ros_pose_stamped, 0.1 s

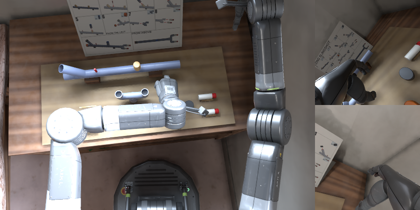R 741 -275 275, 5 -1 -100, 99 -11 5, 96, tips 15 -12 123, 21 106 124, 4 106 125, -13 107 122, -28 104 102. L 502 -44 102, 3 18 -98, -100 7 -2, 57, tips 15 -11 124, 24 -83 126, 6 -83 125, -10 -40 66, -21 -39 59. Base. Camera 267 -2 1019, 21 -1 -98, -2 -100 1
right_pose: {position: {x: 0.7407, y: -0.2751, z: 0.2754}, orientation: {x: 0.746, y: 0.665, z: 0.017, w: 0.019}}
right_gripper: {position: 0.0960}
right_thumb: {thumb_x: 0.0150, thumb_y: -0.0121, thumb_z: 0.1230}
right_index: {index_x: 0.0211, index_y: 0.1057, index_z: 0.1242}
right_middle: {middle_x: 0.0040, middle_y: 0.1063, middle_z: 0.1253}
right_ring: {ring_x: -0.0125, ring_y: 0.1067, ring_z: 0.1216}
right_little: {little_x: -0.0281, little_y: 0.1044, little_z: 0.1022}
left_pose: {position: {x: 0.5024, y: -0.0436, z: 0.1020}, orientation: {x: -0.680, y: 0.727, z: 0.056, w: 0.075}}
left_gripper: {position: 0.0572}
left_thumb: {thumb_x: 0.0146, thumb_y: -0.0106, thumb_z: 0.1245}
left_index: {index_x: 0.0238, index_y: -0.0826, index_z: 0.1257}
left_middle: {middle_x: 0.0062, middle_y: -0.0829, middle_z: 0.1255}
left_ring: {ring_x: -0.0098, ring_y: -0.0399, ring_z: 0.0659}
left_little: {little_x: -0.0209, little_y: -0.0388, little_z: 0.0592}
base: {forward: 0.0000, left: 0.0000, turn_left: 0.000}

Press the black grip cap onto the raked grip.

right_pose: {position: {x: 0.7407, y: -0.2752, z: 0.2756}, orientation: {x: 0.746, y: 0.665, z: 0.017, w: 0.019}}
right_thumb: {thumb_x: 0.0149, thumb_y: -0.0120, thumb_z: 0.1231}
right_index: {index_x: 0.0211, index_y: 0.1056, index_z: 0.1243}
right_ring: {ring_x: -0.0126, ring_y: 0.1067, ring_z: 0.1216}
left_pose: {position: {x: 0.4891, y: -0.0961, z: 0.0875}, orientation: {x: -0.679, y: 0.733, z: 0.025, w: 0.032}}
left_gripper: {position: 0.0575}
left_thumb: {thumb_x: 0.0146, thumb_y: -0.0104, thumb_z: 0.1245}
left_index: {index_x: 0.0238, index_y: -0.0828, index_z: 0.1259}
left_middle: {middle_x: 0.0062, middle_y: -0.0833, middle_z: 0.1255}
left_ring: {ring_x: -0.0099, ring_y: -0.0400, ring_z: 0.0654}
left_little: {little_x: -0.0214, little_y: -0.0387, little_z: 0.0587}
